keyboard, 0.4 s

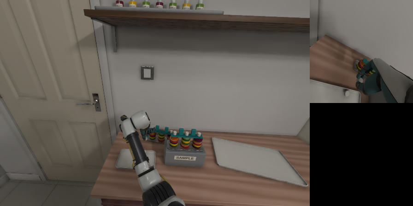R -38 517 574, 0 100 -1, 27 1 96, 9, tips 15 33 124, 23 54 125, 6 60 126, -10 41 59, -21 40 54. Base. Camera 622, 2 44 90, 100 -4 0

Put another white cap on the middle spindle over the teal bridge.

> d62 r33 w55 x9 index 1 1 1 ring 0 1 -2
